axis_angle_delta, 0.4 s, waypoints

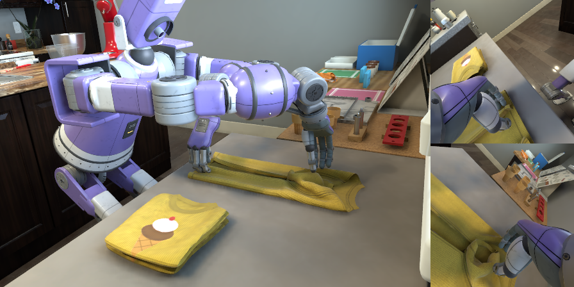R 644 19 57, 16 -22 -96, -2 97 -23, 34, tips 14 22 124, 21 71 125, 4 71 125, -13 72 122. L 343 -36 31, 0 22 -98, -2 98 22, 28, tips 15 -25 124, 21 -68 125, 4 -68 125, -12 -69 122. Base. Camera 844 -795 442, -48 80 -36, 86 50 -5

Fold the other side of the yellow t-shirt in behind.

right position: 0.1 -1.0 -0.7; rotation: 0.96 0.28 -0.06 11.4; gripper: 3.5; thumb: 0.0 0.0 0.0; index: 0.0 0.1 0.0; middle: 0.0 0.1 0.0; ring: 0.0 0.1 0.0
left position: 0.0 4.3 0.3; rotation: 0.95 -0.07 0.30 1.8; gripper: 2.8; thumb: 0.0 0.0 0.0; index: 0.0 0.0 0.0
base: 0.0 0.0 0.0
